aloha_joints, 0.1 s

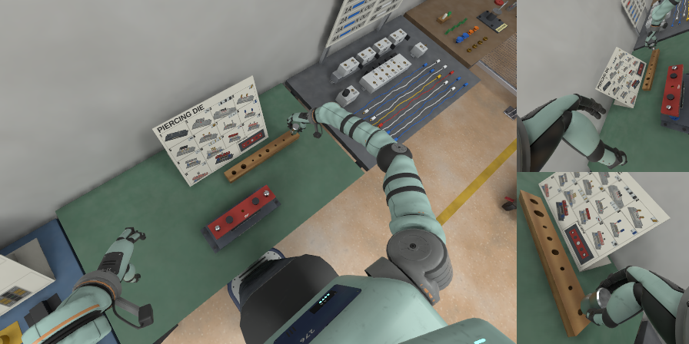R joints 44 59 -61 50 124 -41 -34, 550 -455 946, 0 0 -100, 92 39 0, 26, tips 14 19 105, 20 58 105, 5 57 105. L joints 73 92 -50 131 114 -76 54, 381 223 1290, 0 0 -100, -87 50 0, 66, tips 12 0 104, 20 -79 105, 5 -79 105. Torso joints 417. Base. Camera 244 64 1844, 24 -27 -93, -60 -80 8
[1.279, 1.609, -0.866, 2.287, 1.994, -1.322, 0.940, 0.82, 0.012, 0.000, 0.104, 0.020, -0.079, 0.105, 0.005, -0.079, 0.105, 0.776, 1.025, -1.057, 0.868, 2.157, -0.709, -0.600, 0.32, 0.014, 0.019, 0.105, 0.020, 0.058, 0.105, 0.005, 0.057, 0.105, 0.417, 0.000, 0.000, 0.000]

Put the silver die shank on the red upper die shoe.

[1.278, 1.610, -0.865, 2.288, 1.994, -1.321, 0.939, 0.81, 0.012, 0.000, 0.104, 0.020, -0.079, 0.105, 0.005, -0.079, 0.105, 0.781, 1.095, -1.039, 1.005, 2.170, -0.784, -0.610, 0.14, 0.015, 0.030, 0.102, 0.019, 0.052, 0.104, 0.005, 0.053, 0.104, 0.417, 0.000, 0.000, 0.000]
